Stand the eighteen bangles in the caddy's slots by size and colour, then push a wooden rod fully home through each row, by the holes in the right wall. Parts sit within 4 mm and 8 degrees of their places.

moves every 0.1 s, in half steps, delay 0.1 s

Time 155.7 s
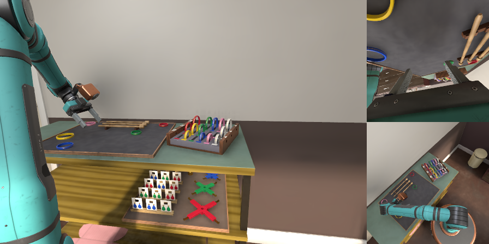C515 R392558472566572478533499594083

R368516499493498485500
R381516500494498487500
R404518498495498489500
R429518499
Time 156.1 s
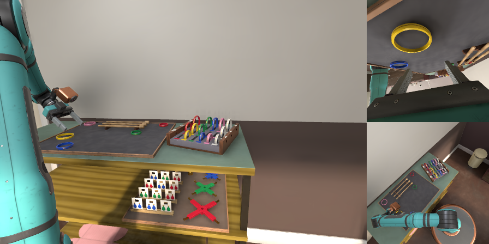C515 R370561473573565476532499595083

R457514498
hold
hold
hold
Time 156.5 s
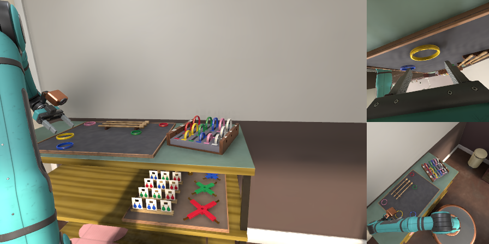C515 R361563473575562476531500595083

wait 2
R502498499499500498500
R504498500
R504500500
hold
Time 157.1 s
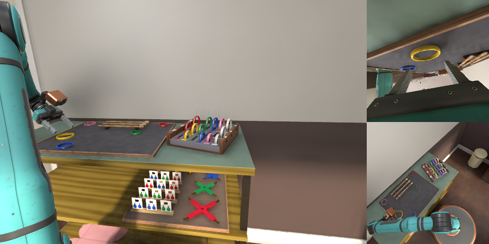C515 R361563473575561476531500595083

R504498498
hold
hold
R502514499
R502532499501500502500
